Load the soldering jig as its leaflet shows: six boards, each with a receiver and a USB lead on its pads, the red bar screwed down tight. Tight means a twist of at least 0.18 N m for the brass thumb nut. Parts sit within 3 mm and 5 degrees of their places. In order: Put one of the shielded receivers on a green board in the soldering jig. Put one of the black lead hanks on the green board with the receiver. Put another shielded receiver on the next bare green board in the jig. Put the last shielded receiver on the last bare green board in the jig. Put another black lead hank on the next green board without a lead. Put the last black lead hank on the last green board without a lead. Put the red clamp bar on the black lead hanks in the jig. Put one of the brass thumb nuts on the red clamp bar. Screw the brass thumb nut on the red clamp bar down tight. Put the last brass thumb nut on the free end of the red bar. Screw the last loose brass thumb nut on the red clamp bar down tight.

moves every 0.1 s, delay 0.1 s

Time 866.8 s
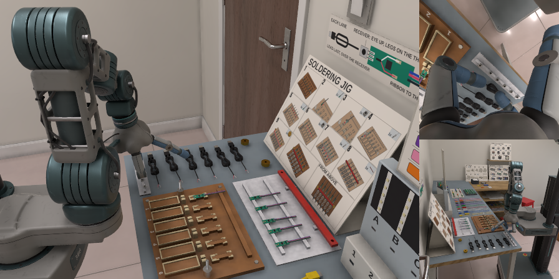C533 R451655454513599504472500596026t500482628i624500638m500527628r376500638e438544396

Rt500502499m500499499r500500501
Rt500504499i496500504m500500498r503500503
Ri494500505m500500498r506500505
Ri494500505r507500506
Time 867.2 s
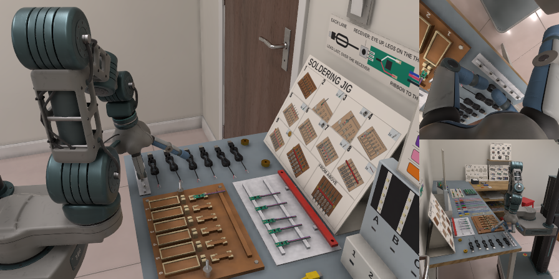C533 R451655454513599504472500596014t500486627i623500639m500520627r377500639e438544396

Ri496500504r507500505
Rt500502498i494500504m500497497r507500505
R500501500t500498501i506500495m500496501r493500494e500495504
Rt500498501e500490509
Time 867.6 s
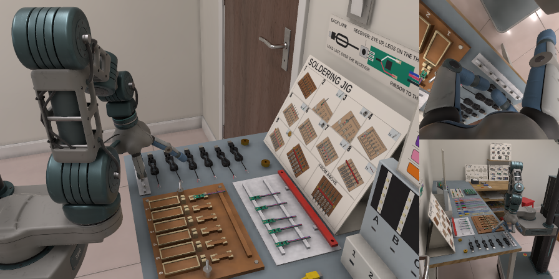C533 R451655454513599504472500596010t500488626i616500645m500517626r385500645e438544396

Rm500502502e500485513
Rt500502498i500500499m500499498r499500500e500484515
Rt500500501i501500499m500498500r499500499e501483516
Rt500499501m500498501e501484515
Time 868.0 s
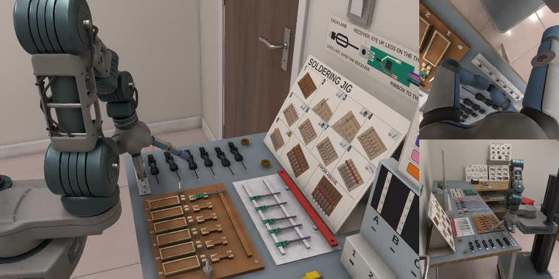C533 R451655455513599504472500596010t500487627i623500639m500516626r377500639e438539402

R500499499e500487513
Ri501500499e500490509
R500499500
hold
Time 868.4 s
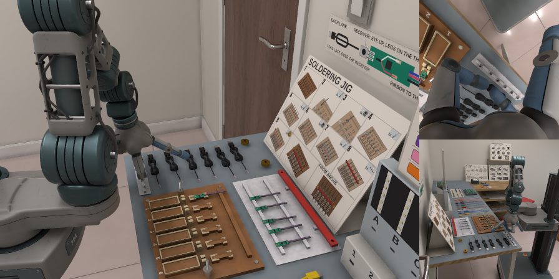C533 R451655454513599504472500596009t500486628i624500638m500514627r376500638e438534408

hold
hold
hold
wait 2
Re502502496
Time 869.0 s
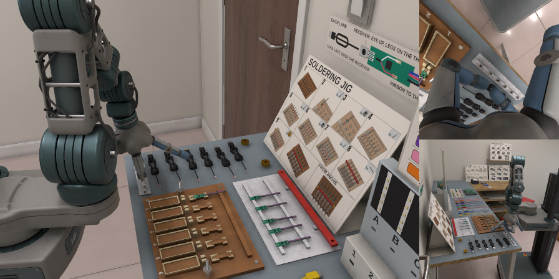C533 R452655454513599504472500596009t500486628i624500638m500514627r376500638e438533408

hold
Re498505494
Re498506492
hold
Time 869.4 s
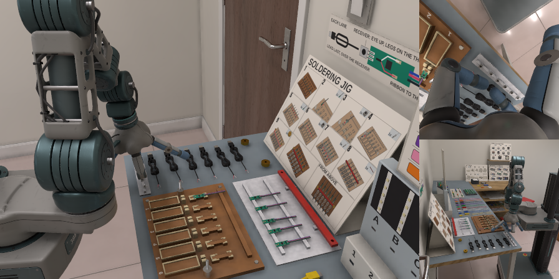C533 R451655454513599504472500596009t500486628i624500638m500514627r376500638e438535406

hold
hold
R500500500
hold
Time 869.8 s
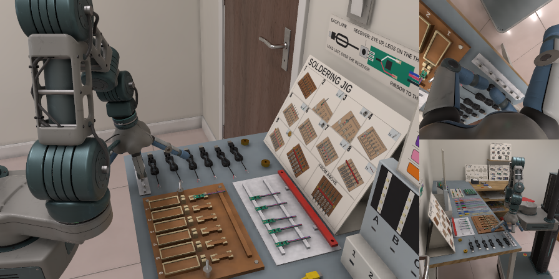C533 R451655454513599504472500596009t500486628i624500638m500514627r376500638e438536405

hold
R502500500 B498500500
R506500500 B495500500
R509500501 B492500500
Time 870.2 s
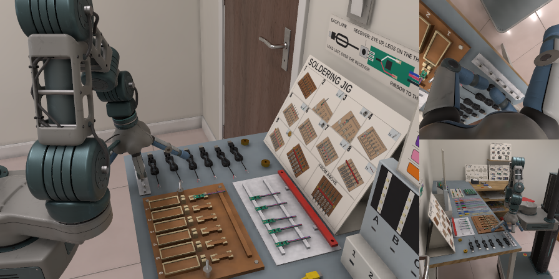C533 R452655454513599504472500596009t500486628i624500638m500514627r376500638e438536405

R511500501 B489500500
R511499501 B489500500
R509499501 B490500500
R507500501 B493500500
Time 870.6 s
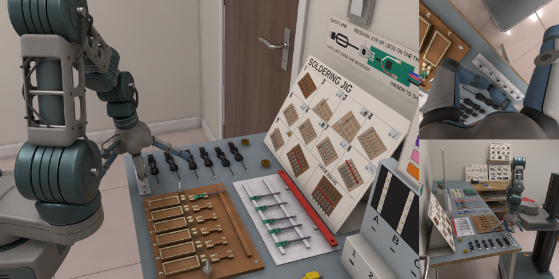C533 R451655454513599504472500596009t500486628i624500638m500514627r376500638e435536405

R504500500
hold
hold
R499500500
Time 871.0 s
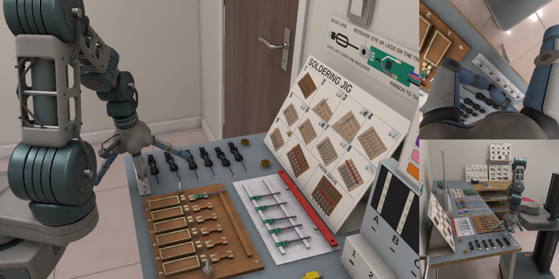C533 R452655454513599504472500596009t500486628i624500638m500514627r376500638e434536405

hold
hold
R499508499
R498516499
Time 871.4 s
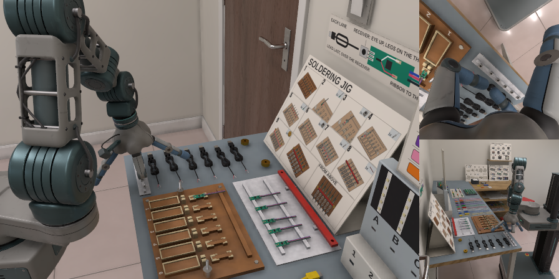C533 R452655454513599504472500596009t500486628i624500638m500514627r376500638e434536405

R498519499
R498517499
R499513498
R500509499
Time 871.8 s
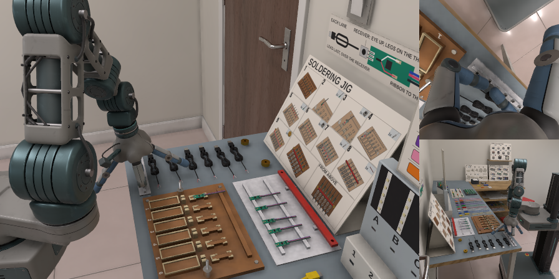C533 R451662454513599504472500596009t500486628i624500638m500514627r376500638e434538411

hold
R500501500
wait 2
Rt500505500m500495500
hold
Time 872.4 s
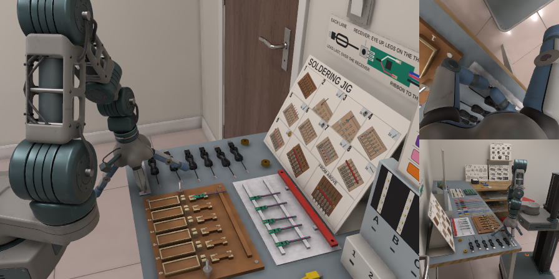C533 R451664454513599504472500596009t500486628i624500638m500514627r376500638e435539413

Rt500505500m500495500
Rt500505500m500495500
Rt500501499i499500501m500499499
Rt500501497i494500505m500497496r504500503
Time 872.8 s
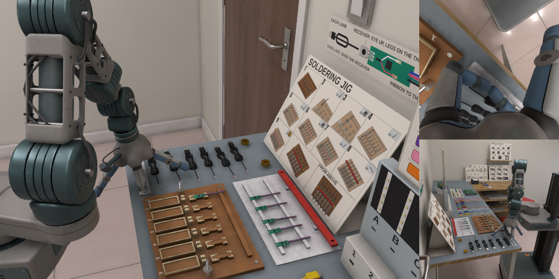C533 R451664454513599504472500596000t500491628i624500638m500509628r376500638e435539412

Ri493500506r507500506
Rt500503498i493500505m500496497
Ri493500505r507500505
R500495500t500504498i493500505m500495497r507500505
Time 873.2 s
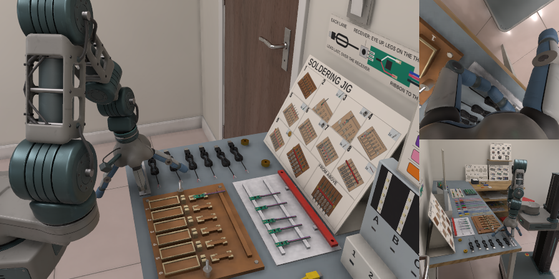C533 R451664454513599504472500596000t500491627i618500643m500509627r382500643e435539413

R500486500t500504497m500494495r507500505
R503477498t500504496i496500503m500493494r507500505
R508470496500500501500i495500503r507500504
R520474489499500502500t500505495i495500503m500492493r505500503
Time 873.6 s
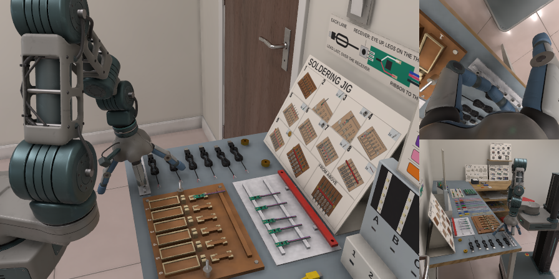C533 R451659454513599504472500596000t500492628i611500648m500509628r390500649e434537408

R535487480498500504500i495500503r504500502
R547497474498500506500i496500503m500491492r504500502
R551500472498500507500t500506495i495500503r504500502
R549499473498500507500i495500503m500491491r504500502
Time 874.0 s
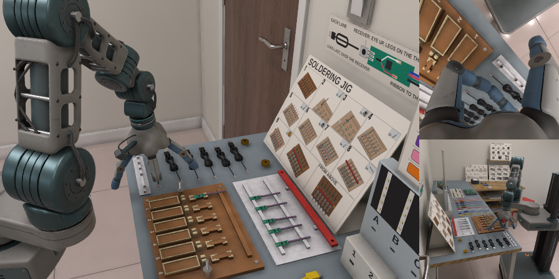C533 R464652446507600502472500596000t500492628i606500651m500509628r396500652e438536398

R543499476498500505500t500506494i495500503r504500502
R533500482499501504500
R522500488499501502500i497500501r503500502
R512500493499500501500
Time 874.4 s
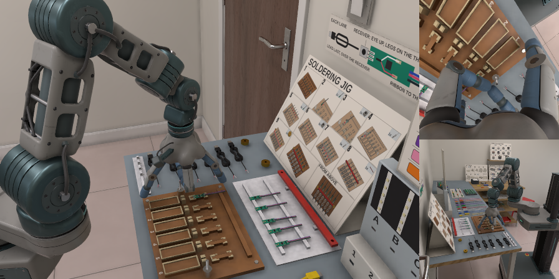C533 R481651436499600500472500596000t500492628i601500655m500509628r400500654e447538396

hold
hold
hold
hold
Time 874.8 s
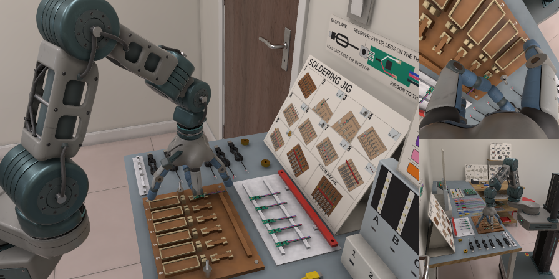C533 R485651434497600499472500596000t500492628i598500655m500509628r402500656e449539396

hold
Rt500506495i509500495m500490490r493500496
Rr491500495
Ri509500495r491500495
Ri508500495r492500495
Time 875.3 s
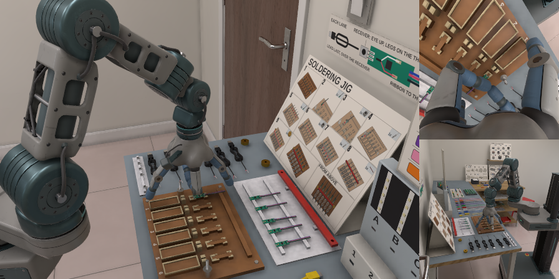C533 R485651434497600499472500596000t500492628i604500652m500509628r397500653e449539396

Ri508500495r492500495
Ri508500494r492500494
Ri508500494r492500494
Ri508500494r493500495
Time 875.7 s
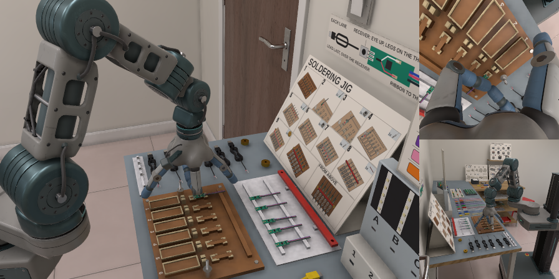C533 R485651434497600499472500596000t500492628i613500646m500509628r387500647e449539396

hold
hold
R500507500
R500514500
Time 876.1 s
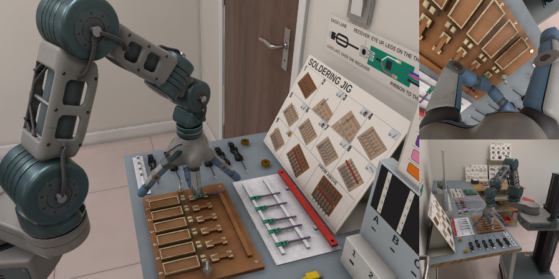C533 R485651434497600499472500596000t500492628i621500641m500509628r380500642e449539396

R500519501
R500518501
R500514500
R500510500
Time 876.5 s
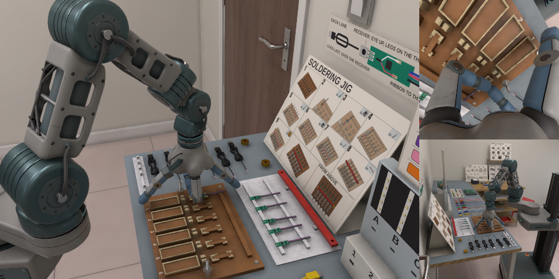C533 R485658434497600499472500596000t500492628i621500640m500509628r380500642e452541399

R500507500
R500505500
hold
hold
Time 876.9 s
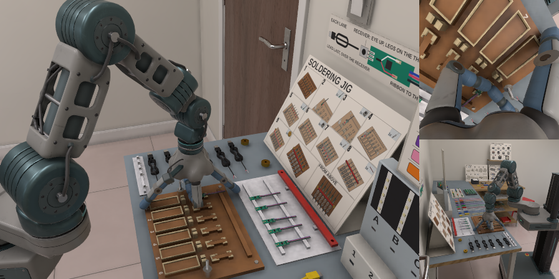C533 R485662434497600499472500596000t500492628i621500640m500509628r380500642e454542401

Rt500505496i504500497m500492493r498500498
Rt500502499i501500499m500497498r499500499
Rt500499500i499500501m500501500r501500500
Rt500496500m500504500r501500501
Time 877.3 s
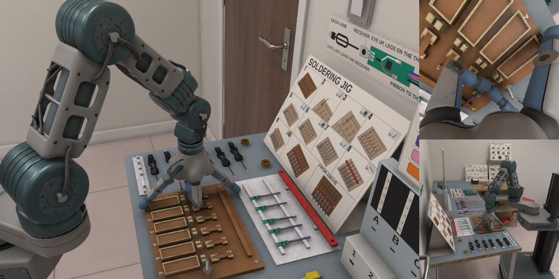C533 R485662434497600499472500596000t500492629i623500639m500509627r379500641e454542401

Rt500495500m500505500
Rt500496499i501500499r498500498
Rr497500497
Ri502500498r497500497
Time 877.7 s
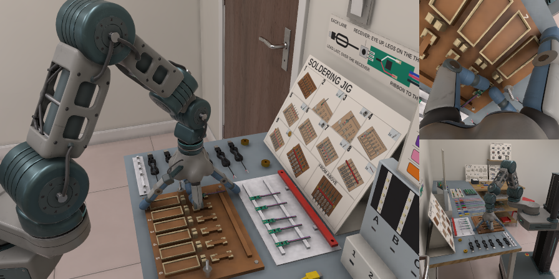C533 R485662434497600499472500596007t500487628i622500640m500513627r380500642e454543401

hold
R498500499r498500499
R497500499
R498500498
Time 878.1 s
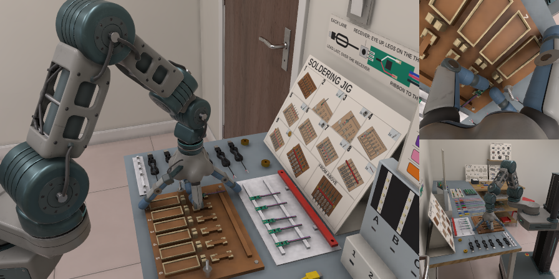C533 R485662434497600499472500596008t500486627i623500638m500514628r377500638e453542401

R500500498
R503501498
R505500498
R507500497
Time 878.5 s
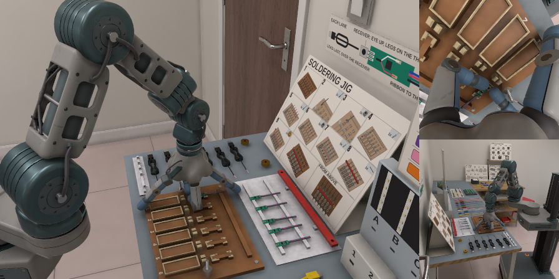C533 R485662433497600499472500596008t500486627i624500638m500514628r376500638e453542400

R507500497
R505500498
R502500499
R500500501i499500501m500498499
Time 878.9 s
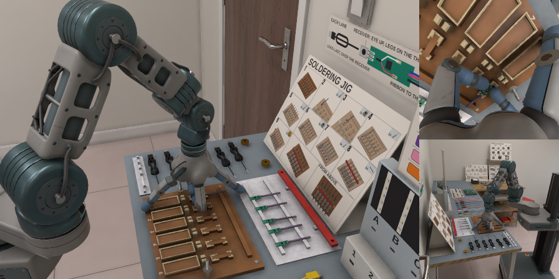C533 R487662433497600499472500596010t500486627i624500638m500515628r376500638e455543400

R499499503
R497495504m500498499
R495491503
R495486501i501500500
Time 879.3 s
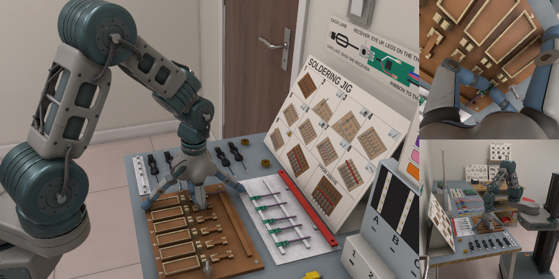C533 R487662433497600499472500596008t500486627i624500638m500514627r376500638e454542400

R496484500
R498486500
R499491501
R500496501
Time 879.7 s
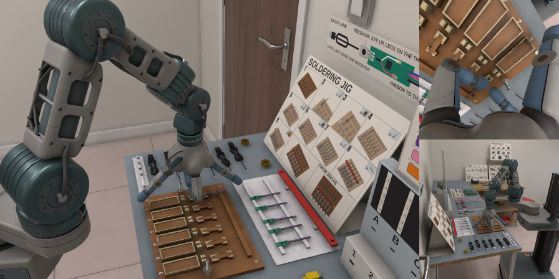C533 R485655434498600499472500596008t500486627i624500638m500513627r376500638e450540397

hold
hold
R500492500
R499484500500501500500
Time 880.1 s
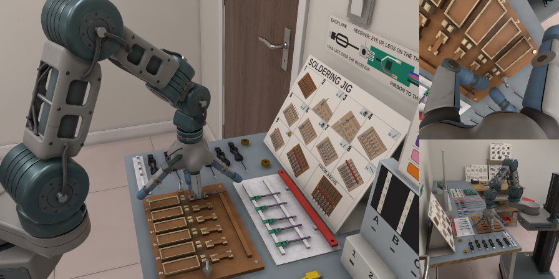C533 R485654434497600499472500596008t500486627i624500638m500513627r376500638e450539397

R497480503500505500500m500501500
R494481507500510500500
R493486510500518500500
R492491511500525500500
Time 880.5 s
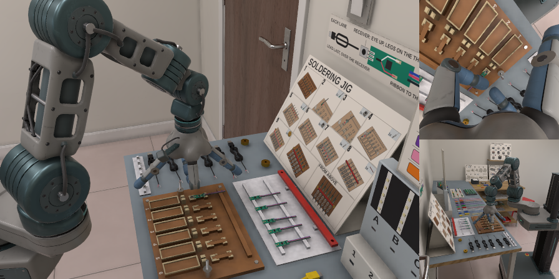C533 R484647435498600500479500598008t500486627i624500638m500514627r376500638e446537394

R490494512500529500500
R489496512499529500500
R491496511500525500500
R493497510500520500500
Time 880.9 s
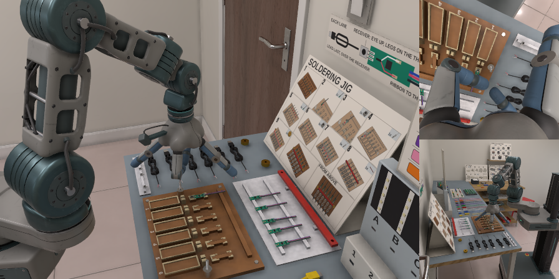C533 R480644440498600500519500598009t500486627i624500638m500514627r376500638e444536396

R495498507500513500500
R497499504500508500500
hold
hold
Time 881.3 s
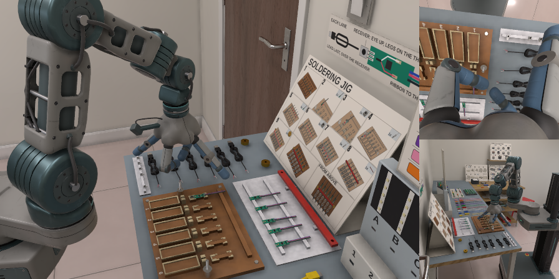C533 R478643444499600500541500591009t500486627i624500638m500514627r376500638e443535397

hold
Rt500498504i499500501m500502504r501500501
Rt500483520i492500507m500517520r508500507
Rt500456531i481500514m500547532r519500514
Rt500436524i475500516m500568525r526500516
